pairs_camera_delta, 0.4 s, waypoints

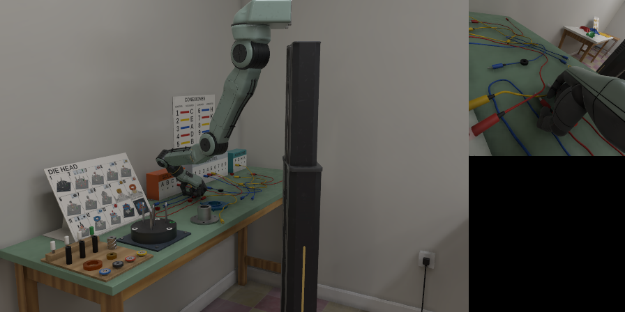R -202 203 2146, 1 87 49, 100 1 -3, 13, tips 23 34 129, 23 79 131, 7 52 89, -14 49 79. Base. Camera 586, 0 -98 -18

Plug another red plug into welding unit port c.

position x=+1 y=+12 z=+2 rotation rx=+0.2 ry=+0.1 rz=-0.1 grip=+1 thumb thumb_x=+0 thumb_y=+0 thumb_z=+0 index index_x=+0 index_y=+0 index_z=+0 middle middle_x=+0 middle_y=+0 middle_z=+0 ring ring_x=+0 ring_y=+0 ring_z=+0 | base forward=+0 left=+0 turn_left=+0.0
